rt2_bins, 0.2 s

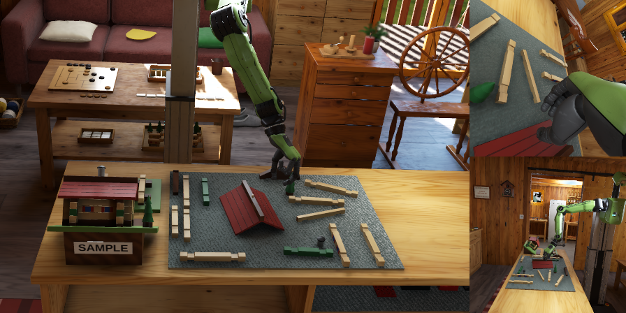R 193 -616 116, -24 -23 -94, 81 -59 -6, 26, tips 14 26 124, 24 68 125, 7 67 125, -10 41 66. Base. Camera -158 -2122 1036, 12 87 -49, 99 -9 8

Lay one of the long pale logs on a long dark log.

0 129 128 128 128 128 128 185 128 128 128 128 128 128 128 128 128 128 128 128 143 128 128
